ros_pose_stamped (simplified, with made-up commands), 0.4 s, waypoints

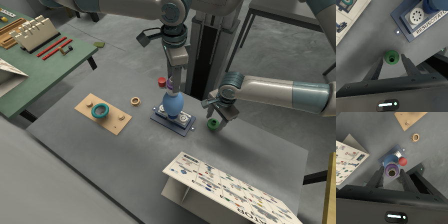R 430 60 271, 0 0 -100, -70 -71 0, 59. L 371 246 48, 0 0 -100, -50 -87 0, 68. Base. Camera 767 260 713, -43 -29 -86, -53 85 -2
right_pose: {position: {x: 0.4305, y: 0.0601, z: 0.2713}, orientation: {x: 0.925, y: -0.380, z: 0.000, w: 0.001}}
right_gripper: {position: 0.0589}
left_pose: {position: {x: 0.3710, y: 0.2457, z: 0.0479}, orientation: {x: 0.966, y: -0.258, z: -0.001, w: 0.000}}
left_gripper: {position: 0.0678}
base: {forward: 0.0000, left: 0.0000, turn_left: 0.000}

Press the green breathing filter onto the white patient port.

right_pose: {position: {x: 0.4303, y: 0.0603, z: 0.2863}, orientation: {x: 0.925, y: -0.380, z: -0.001, w: 0.002}}
left_pose: {position: {x: 0.3704, y: 0.2452, z: 0.0313}, orientation: {x: 0.966, y: -0.258, z: 0.000, w: 0.000}}
